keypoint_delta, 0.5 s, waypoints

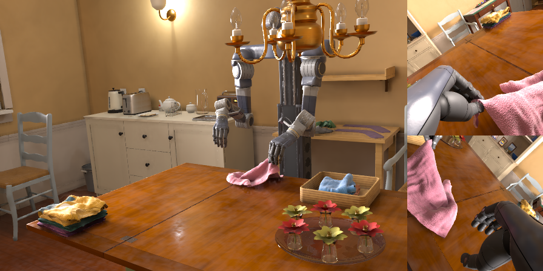R 74 458 2033, -3 98 -20, -14 -20 -97, 49, tips 15 15 125, 21 79 125, 4 79 126, -13 80 122, -27 82 110. L 267 481 1748, -33 94 0, 74 26 62, 0, tips 15 -41 125, 22 -54 127, 4 -49 125, -12 -47 122, -28 -49 109. Base. Camera 1362, -1 19 98, 100 7 0

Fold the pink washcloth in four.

R496501503502499500502499500t500500500i500500500m500500500r500500500l500500500 L496499503502500499502500499t507452469i496531485m501512492r500500500l500499500 B500499500
